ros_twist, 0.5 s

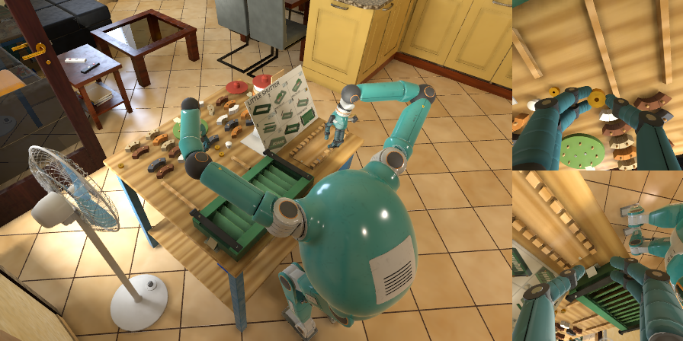R 357 -186 175, 5 19 -98, -97 24 0, 36, tips 0 -27 145, 12 26 146, -12 26 146. L 641 305 124, -1 0 -100, 6 100 0, 17, tips 0 18 145, 12 -16 146, -12 -16 146. Base. Camera -371 607 1122, 58 -34 -74, -51 -86 0

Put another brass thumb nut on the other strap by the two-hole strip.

right_twist: {linear: {x: 0.000, y: 0.000, z: 0.000}, angular: {x: 0.00, y: 0.00, z: 0.00}}
right_gripper: {position: 0.037}
right_thumb: {thumb_x: 0.000, thumb_y: 0.000, thumb_z: 0.000}
right_index: {index_x: 0.000, index_y: 0.000, index_z: 0.000}
right_middle: {middle_x: 0.000, middle_y: 0.000, middle_z: 0.000}
left_twist: {linear: {x: 0.000, y: 0.000, z: 0.000}, angular: {x: 0.00, y: 0.00, z: 0.00}}
left_gripper: {position: 0.003}
left_thumb: {thumb_x: 0.000, thumb_y: 0.007, thumb_z: 0.003}
left_index: {index_x: 0.000, index_y: -0.004, index_z: 0.002}
left_middle: {middle_x: 0.000, middle_y: -0.004, middle_z: 0.002}
cmd_vel: {linear: {x: 0.027, y: 0.031}, angular: {z: 0.233}}
